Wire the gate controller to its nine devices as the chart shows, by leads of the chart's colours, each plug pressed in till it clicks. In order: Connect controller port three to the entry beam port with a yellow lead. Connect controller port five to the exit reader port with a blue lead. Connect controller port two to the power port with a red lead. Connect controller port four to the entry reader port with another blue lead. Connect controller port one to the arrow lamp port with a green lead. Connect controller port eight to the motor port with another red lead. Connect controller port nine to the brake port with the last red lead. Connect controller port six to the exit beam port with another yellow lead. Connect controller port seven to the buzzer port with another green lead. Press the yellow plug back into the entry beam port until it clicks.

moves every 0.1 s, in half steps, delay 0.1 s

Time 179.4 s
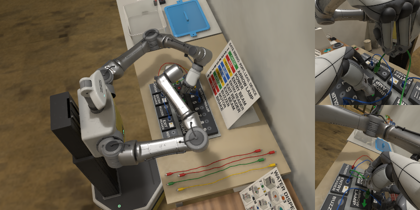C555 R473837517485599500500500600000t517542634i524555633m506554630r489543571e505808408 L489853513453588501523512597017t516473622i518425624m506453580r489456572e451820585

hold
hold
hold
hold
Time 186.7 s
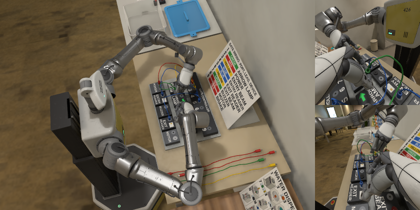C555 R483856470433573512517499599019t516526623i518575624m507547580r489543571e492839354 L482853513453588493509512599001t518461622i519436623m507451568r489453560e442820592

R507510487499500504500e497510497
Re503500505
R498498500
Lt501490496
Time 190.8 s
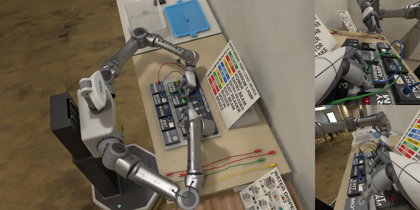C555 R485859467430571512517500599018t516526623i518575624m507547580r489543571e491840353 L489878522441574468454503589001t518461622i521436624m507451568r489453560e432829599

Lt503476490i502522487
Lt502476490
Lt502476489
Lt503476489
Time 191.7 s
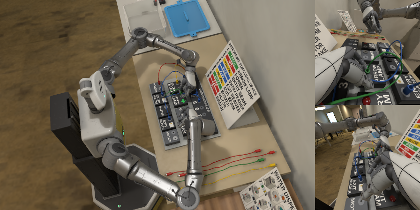C555 R485859467430571512517500599018t516526623i518575624m507547580r489543571e491840353 L489878522441574468454503589001t518461622i519437623m507451568r489453560e432829599

L499518496t503476489
L499518496500500502500t503476490
L500518498t503476490
Lt503476490
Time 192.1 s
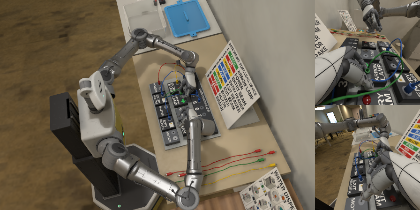C555 R484859467430571512517500599018t516526623i518575624m507547580r489543571e491840353 L489880522442575467454503589001t518461622i519437623m507451568r489453560e432830599

Lt503476490
Lt503476489
Lt503476490
Lt502477490
L500512498t501484494i503515492m500501503r500502503
L500510498t499500499i500500498m500502508r500502505
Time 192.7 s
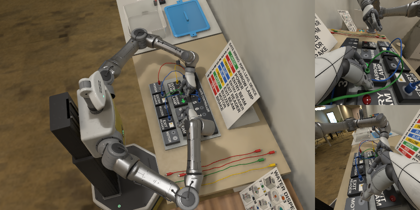C555 R484859467430571512517500599018t516526623i518575624m507547580r489543571e491840353 L489880522442575467454503589001t518461622i519437623m507451568r489453560e432830599

L500508498t498510501i499490501m500500508r500504508
L498506498t498512501i498488501m500502506r500502509
Lt498513501i499489501m500502505r500501508
L497502497t498512501i499496500m500501505r500500506
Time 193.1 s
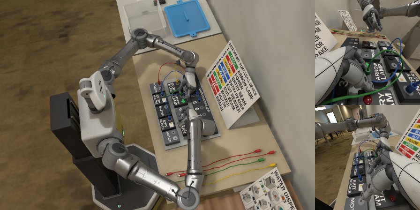C555 R485859467430571512517500599018t516526623i518575624m507547580r489543571e491840353 L489880522443575467454503589012t517468621i517425624m507454577r489457571e431830599

L497502497t498511501m500499505r500499504
R498494498 L500498498i500502500
R498470498500500492500 L515478505t499507501i500501500
R498442498500500484500 L533450516t499503501m499499501r499500499
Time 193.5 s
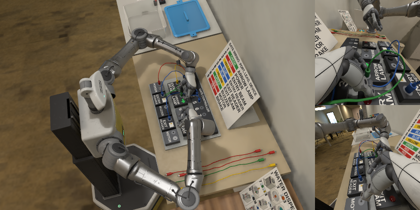C555 R485857467432572512517500599018t516526623i518575624m507547580r489543571e491839353 L491879523442575467454503589023t515479622i517425623m507453582r489456575e432830599

R498416498499498477500 L543422520t501496500m499499500
R505404495500498473500 L544404516t501494500r500500498e535462481
R525406487500498471500e510432508 L536392506500502500500m500499499r500500498e535452479
R546422478500498473500 L524388495500504500500m500500499r500500498
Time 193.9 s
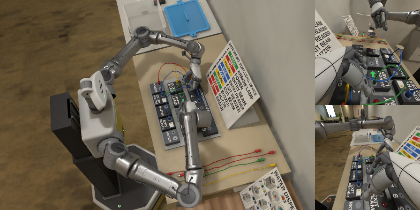C555 R486841467444582511516498599018t516526623i518575624m507547580r489543571e493829354 L498864527441574467454503589020t515475622i517425623m506452582r489456573e436825596

R568446470500498473500 L510386482500506500500
R581474467498498473500 L501392467t500499500
R588490464498498471500 L494406443500504500500e528456477
R588500464498498471500 L489424420500506500500
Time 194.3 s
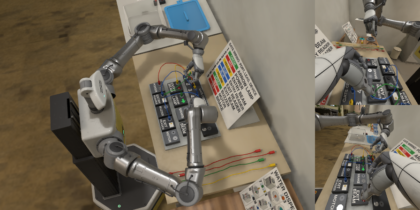C555 R502832461461591510514496599018t516526623i518575624m507547580r489543571e493820353 L501841523440574469457503590018t516473622i517425623m506453581r489456572e441815593

R590504463500498471500 L488454399500506498500
R590504463498498471500 L488478389498504498500
R590504465498498471500 L487496384498504500500e544498461
R588504464498498471500 L487502384498504500500e547496455
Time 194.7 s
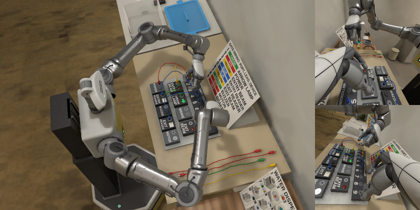C555 R525833453482598509511493599018t516526623i518575624m507547580r489543571e493819353 L498833499439574472461503592017t516473622i517425623m506453581r489456572e450809585

R588506464498498471500 L487504382
R588506464499498469500 L485506382500504498500
R590506465499498469500e506500510 L486508382
R590506463499498469500 L487508382498504498500
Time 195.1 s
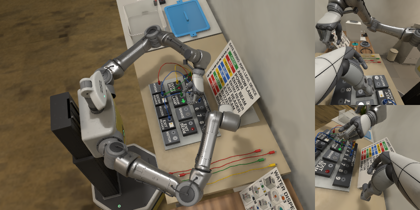C555 R544834446502600508508492599018t516526623i518575624m507547580r489543571e494819354 L496834475439575474465503593017t516473622i517425623m506453581r489456572e459808575

R588506462499498469500 L487506384e548498433
R588506464499498469500 L487506384498502498500e547496427
R590506465498498471500 L485506382498504498500e544496422
R589510467498498471500 L487506382498504498500e544500415
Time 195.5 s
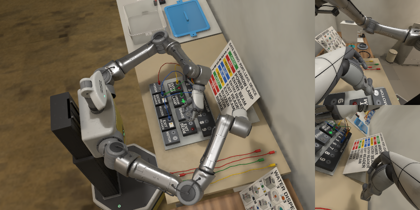C555 R564835439522597507504492600018t516526623i518575624m507547580r489543571e495820355 L493835451439575476468504595017t516473622i517425623m506453581r489456572e469806560

R587518466499500469500 L487508382498502498500e540504413
R586526466499500469500 L487512384498502498500e537504408
R579542468499498469500 L488526389498504498500e530514410
R570560473499498469500 L489542395e529522408
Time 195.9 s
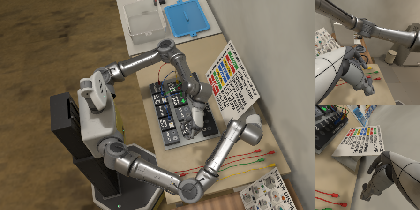C555 R583839432541591507501492600018t516526623i518575624m507547580r489543571e496823358 L491837428438576478471504596017t516473622i517425623m506453581r489456572e476806541

R556578478499498469500 L490566408498502498500e522538421
R545588481499500469500 L490582424498502498500e517552432
R538594486499498469500 L491596439498504498500e514562440
R533598489499498469500 L493604451
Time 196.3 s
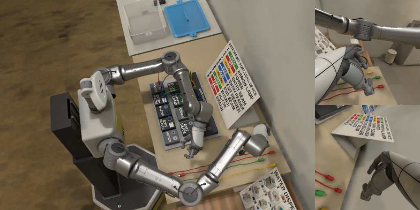C555 R594854428557582507499492600018t516526623i518575624m507547580r489543571e495831357 L490851413438576480474504596017t516473622i517425623m506453581r489456572e480811529

R531598489499498469500 L493608457498502498500
R529600490500498471500 L491610459498504498500e501572451
R528592494499498475500e494564519 L487600464
R526582495500500480500e497550524 L484588472500502498500
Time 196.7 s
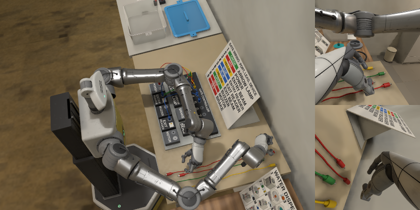C555 R602876425573568508496494600018t516526623i518575624m507547580r489543571e491848357 L488875402437576482477505597017t516473622i517425623m506453581r489456572e480827516

R518558502 L481566483
R510546502499500494500 L481550494
R505524503 L488524499
hold
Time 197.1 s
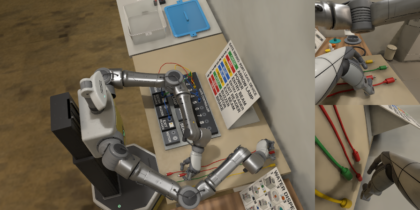C555 R606885425576564508495494600018t516526623i518575624m507547580r489543571e491853360 L485886400438576482478505597017t516473622i517425623m506453581r489456572e480833513

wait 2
R496498501
hold
L497498503
hold
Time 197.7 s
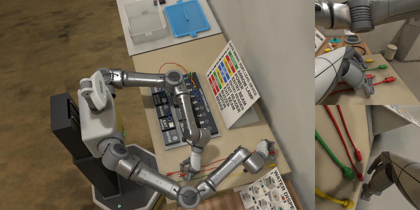C555 R606885425577564508495494600018t516526623i518575624m507547580r489543571e491853360 L485886400438576482478505597017t516473622i517425623m506453581r489456572e480833513

hold
hold
R498512502500498500500t501502500i500498500 L498514500500502500500t500498500i500501500
R498526502500496500500t501506500i500495500 L498528500500504500500t501495500i501505500
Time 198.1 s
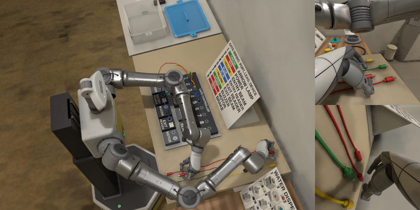C555 R606885425577564508495494600018t516526623i518575624m507547580r489543571e491853360 L485886400438576482478505597017t516473622i517425623m506453581r489456572e480833514

R496526501500496500500i500495500 L498526500
R496514499t501506500i501495500 L498516500t501495500i501505500
R496504501t501506500i501495500 Lt500498500i500505500
R498500502t501506500i501495500 L498506502t500501500i500505500
